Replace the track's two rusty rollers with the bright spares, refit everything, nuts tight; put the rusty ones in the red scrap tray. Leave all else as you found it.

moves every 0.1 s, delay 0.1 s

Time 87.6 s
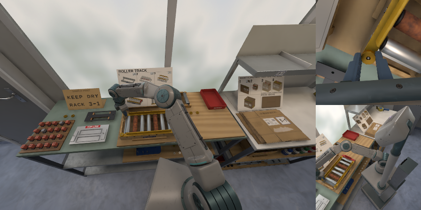C547 R436661376500600500576500435024e511579337 E518548

R500500499499440500500e507513508
R500500499499440500500
R500500499499442500500
R500500499500451500500
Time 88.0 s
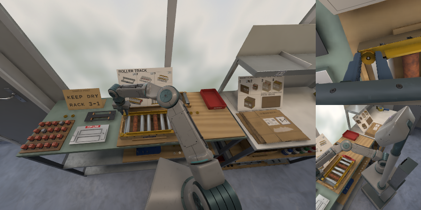C547 R436661376500600500600500502024e513582339 E518548

R500500499500464500500
R500500499500480500500
hold
hold
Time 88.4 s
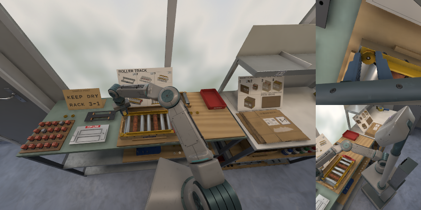C547 R436661376500600500585500552024e514584340 E518548

hold
R500500499500502500510
R500500500500505500507
R500500500500515500500
R500500500500528500500
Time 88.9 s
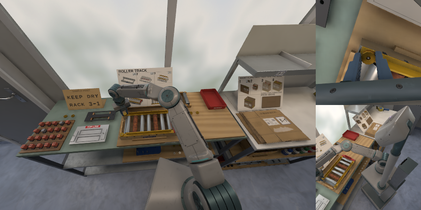C547 R436661377500600500587500550024e514584340 E518548

R500500500500543500500e498496498
R500499500500553500500
R501499500500559500500
R500499500500560500500
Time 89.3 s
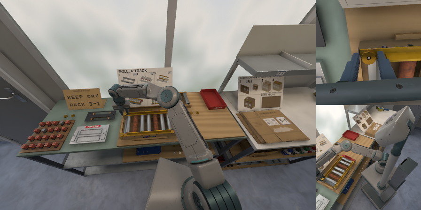C547 R436661376500600500600500491031e513581338 E518548

R500500499500560500500
R501500500500560500500
R501500500500561500500e494492494
R501499501500561499500
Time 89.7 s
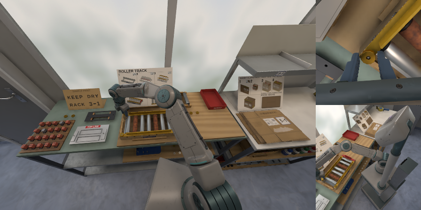C547 R436661376500600500568500427031e511578336 E518548

R500500500500560499500
R500499500500560500500
R500499500500560500500e494492493
R501500500500560500500
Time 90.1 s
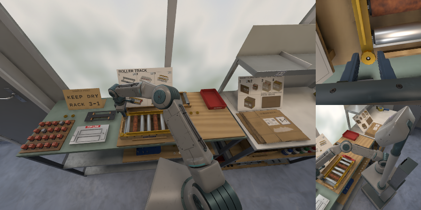C547 R436661377500600500480500402031e507574332 E518548

R500500500500560500500
R500500499500560500500
R500499500500560500500
R500500500500560499500e492496492
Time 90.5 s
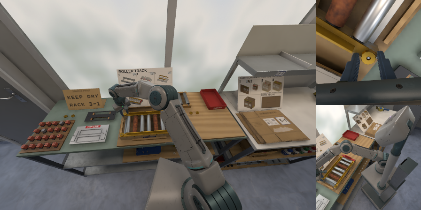C547 R436661376500600500414500448031e503571329 E518548

R500500500500561499500
R501500500500561500500
R501499500501560500500
R501499500501560500500
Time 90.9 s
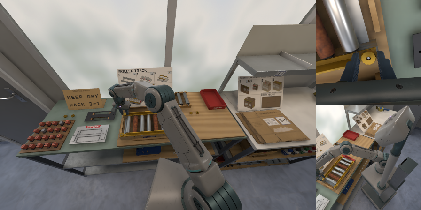C547 R436661376500600500405500530031e500569325 E518548

R500500500500560500500
R500500500500560500500
R500500500500560500500
R500499500500558500500
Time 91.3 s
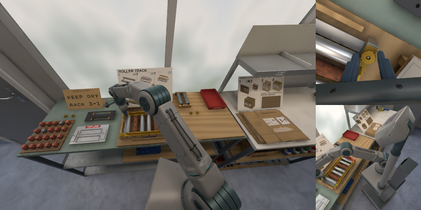C547 R436661376500600500458500591031e495567321 E518548

R500499500500550500500e493498493
R501499500501538500488
R501500500501520500500
R500500500500503500500
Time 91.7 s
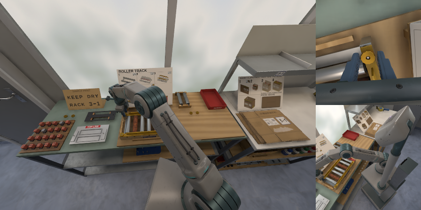C547 R436661376500600500520500598025e492566318 E518548

R500500500500486500500
R500500500500473500500
R500500500500458500500
R500500500500446500500
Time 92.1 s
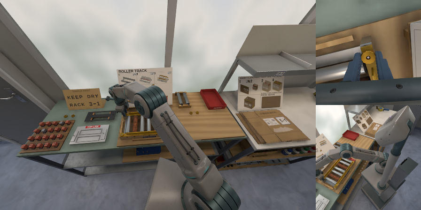C547 R436661376500600500497500600025e494567320 E518548

R500500500500441500500
R500500500499440500500
R500500500499440500500e513506512
R500500499499439500500
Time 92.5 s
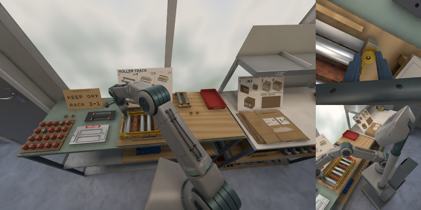C547 R436661377500600500433500574025e497568323 E518548

R500500499499440500500
R500500499499440500500
R501500499500440500500
R501500499500439500500
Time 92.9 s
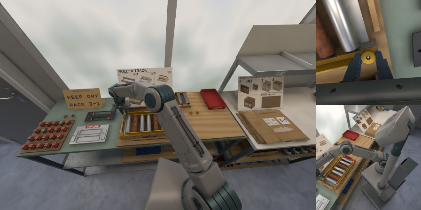C547 R436660377500600500401500489025e502570328 E518548

R501500499499440500500e512508511
R501500499499440500500
R501500499499440500500
R501500499500439500500
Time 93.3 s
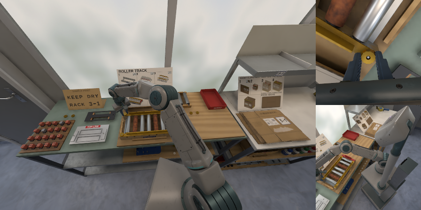C547 R436661377500600500433500425025e506572331 E518548

R501500499500440500500
R501500499499440500500
R501500499499440500500e509511509
R501500499500439500500
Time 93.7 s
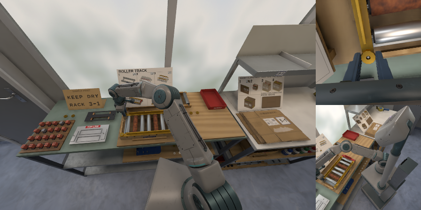C547 R436660377500600500521500402025e509576335 E518548

R501500499500440500500
R501500500500440500500
R501500500500440500500
R501500500499439500500e507512507
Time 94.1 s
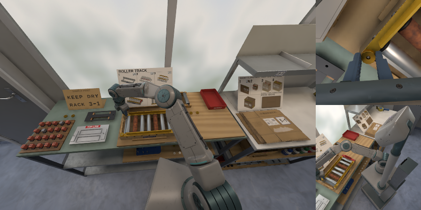C547 R436660376500600500587500450025e512579337 E518548

R500500500499439500500
R500500500500442500500
R500501500500451500500
R500501500500462501500
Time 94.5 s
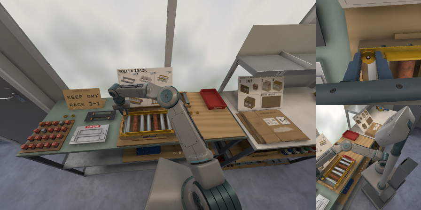C547 R436660376500600500596500529025e514583339 E518548

R500501500500478500500
hold
R500500500500499500500
hold
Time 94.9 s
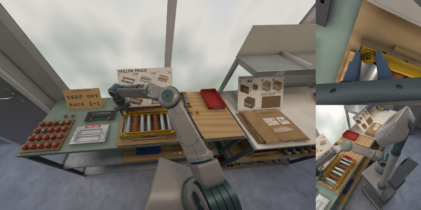C547 R436660376500600500585500553025e514584340 E518548

hold
R500500500500502500510
R500500500500505500507e501503502
R500500500500515500500
R500500500500527500500
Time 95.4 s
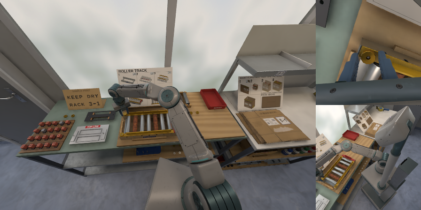C547 R436660376500600500587500549032e515584340 E518548

R500500500500542500500
R500500499500553500500
R500500500500559500500
R500499500500560500500e495492495
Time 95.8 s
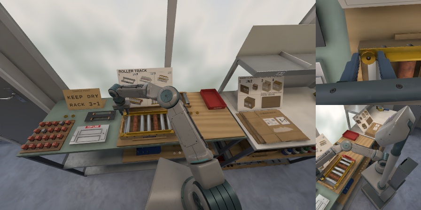C547 R436661376500600500600500501032e513582339 E518548

R500500500500560500500
R501500500500560500500
R500499500500560499500
R500499500500560499500
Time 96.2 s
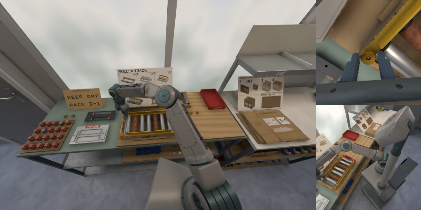C547 R436661376500600500560500420032e510577336 E518548

R500500500501560500500e494491493
R501500500501561500500
R501499500500561500500
R500499500500560500500
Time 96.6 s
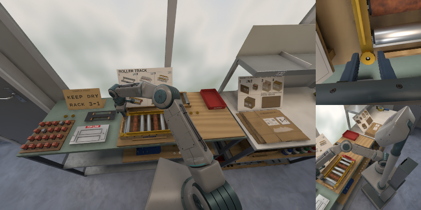C547 R436661376500600500491500400032e508574333 E518548

R500500500500560500500
R500500500500560500500e492495493
R501500500500560500500
R501500500500560500500
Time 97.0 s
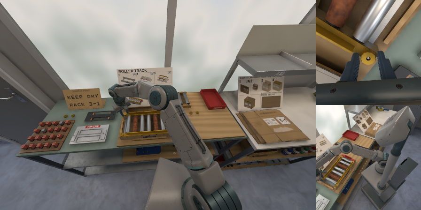C547 R436661377500600500420500440032e504571330 E518548

R500499500500560500500
R500500500500560500500
R500500500500560500500
R501500500500561500500
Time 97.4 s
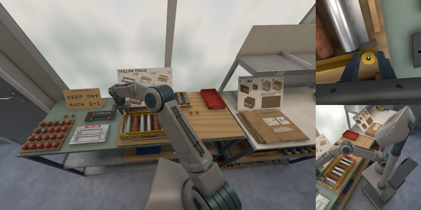C547 R436661377500600500404500529032e499568325 E518548

R500499499500561500500e491496492
R500500500500560500500
R501500500500560500500
R500500500501558500500
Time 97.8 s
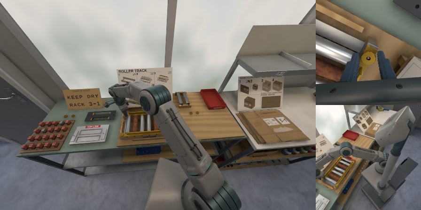C547 R436661376500600500458500591032e495567322 E518548

R500499500501550500500
R500499500500537500487
R501500500500520500500
R501500500500504500500
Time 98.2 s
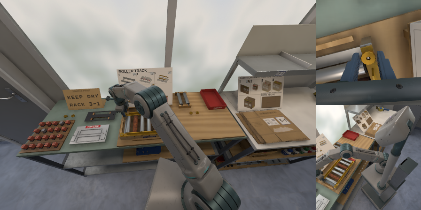C547 R436661376500600500519500598024e492566319 E518548

R501500500500486500500
R501500500500472500500
R500500500500458500500
R500500500500447500500e511504511
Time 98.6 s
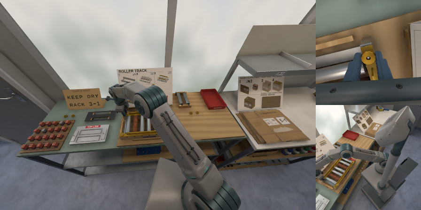C547 R436661376500600500503500600024e493566319 E518548

R500500500500441500500
R500500500499440500500
R500500500499440500500
R500500499500440500500
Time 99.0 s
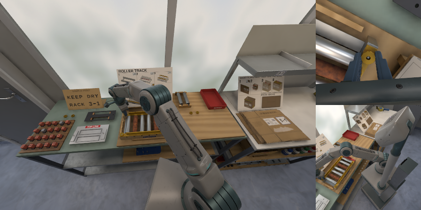C547 R436660377500600500425500566023e499568324 E518548

R500500499500440500500
R500500499500439500500
R501500499499439500500e512508512
R501500499499440500500
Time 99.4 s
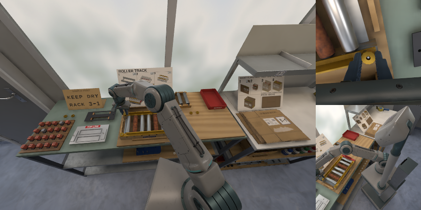C547 R436660377500600501400500499023e501569327 E518548

R501500499499440500500
R501500499500440500500
R501500499500440500500
R501500499500440500500
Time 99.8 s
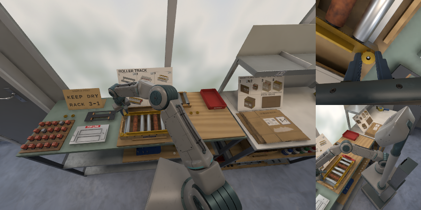C547 R436660377500600500441500419023e506572331 E518548

R501500499500439500500e509510511
R501500499500439500500
R501500499500440500500
R501500499500440500500
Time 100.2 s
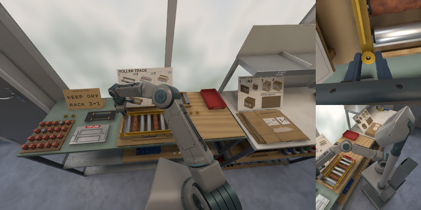C547 R436660376500600500521500402023e510576335 E518548

R501500499500440500500
R501500499500439500500
R501500500500440500500e506512508
R500500500500440500500
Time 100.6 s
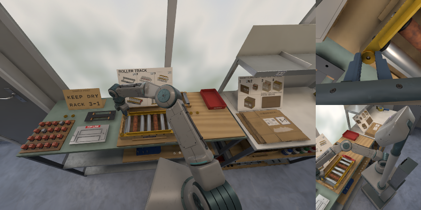C547 R436660376500600500587500450023e513580338 E518548

R500500500499440500500
R500500500500441500500
R500500500500450500500
R500500500500462500500e504508504
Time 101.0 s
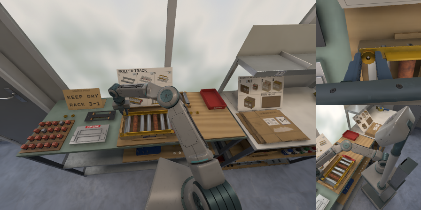C547 R436660376500600500596500529023e514583339 E518548

R500501500500478500500
hold
hold
hold
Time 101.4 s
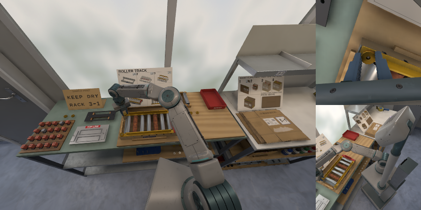C547 R436660377500600500585500553023e515585340 E518548

R500501500500502500510
R500501500500505500508
R500500500500515500500
R500499499500527500500
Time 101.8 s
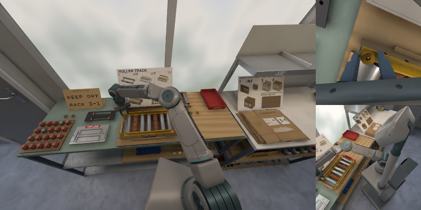C547 R436661376500600500589500546031e515584340 E518548

R500499500500542500500
R500500500500554500500
R500500500500559500500e496492495
R500500499500560500500
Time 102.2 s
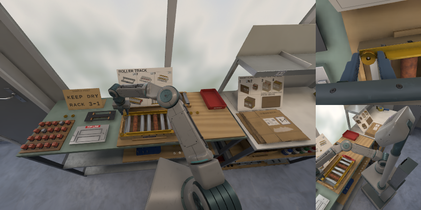C547 R436660376500600500598500480031e513581338 E518548

R501500500500560500500
R501499500500561499500
R500499500500560499500e494492494
R500500500500560500500
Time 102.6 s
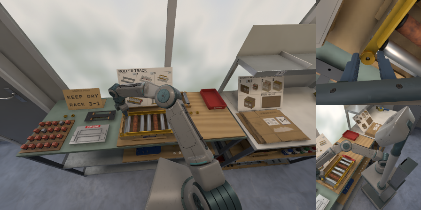C547 R436660376500600500551500414031e510577336 E518548

R500500500500560500500
R500500499500561500500
R500499500500560500500
R501500500500560500500
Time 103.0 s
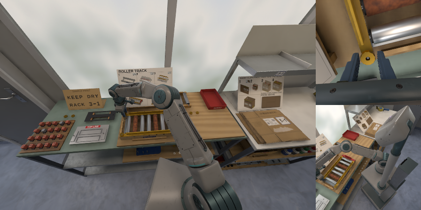C547 R436661376500600500480500402031e508575334 E518548

R501500500500560499500e492495493
R500499500500561499500
R500500500500560500500
R500500501501560500500
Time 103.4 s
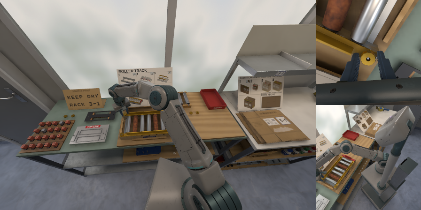C547 R436661376500600500409500458031e504571329 E518548

R500500500500560500500
R500500500500560500500
R501499500500560500500
R501499499500560500500e492495491
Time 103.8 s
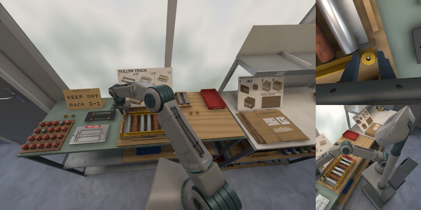C547 R436661376500600500404500529031e501569326 E518548

R500500499500560500500
R501501500500561500500
R500499500501561500500
R500499500501558500500
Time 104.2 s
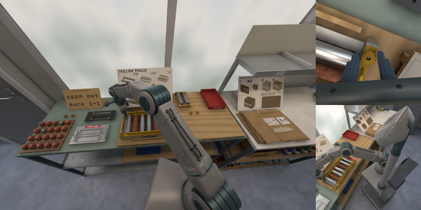C547 R437661376500600500468500595031e496567321 E518548

R500499501500549500500
R500500501500538500488
R500500500500520500500
R500500500500503500500
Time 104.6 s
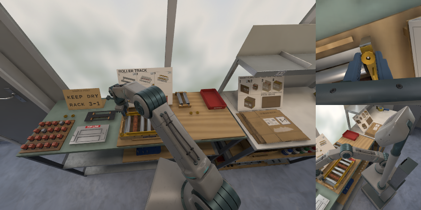C547 R436660376500600500521500598024e492566319 E518548

R500500500500486500500e505501505
R500500500500473500500
R500500500500458500500
R500500500500447500500
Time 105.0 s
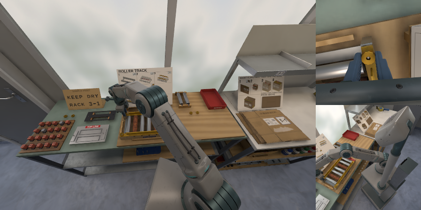C547 R436660376500600500497500600023e494567320 E518548

R500500500500441500500
R500500500500440500500
R500500500500439500500
R500500499499439500500
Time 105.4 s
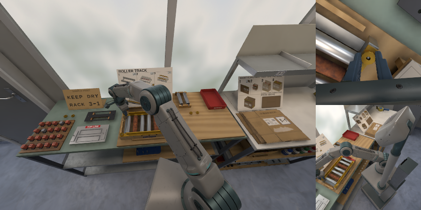C547 R436660377500600500419500558023e498568324 E518548

R500500499499440500500e513506512
R501500499499440500500
R501500499499440500500
R501500499500440500500
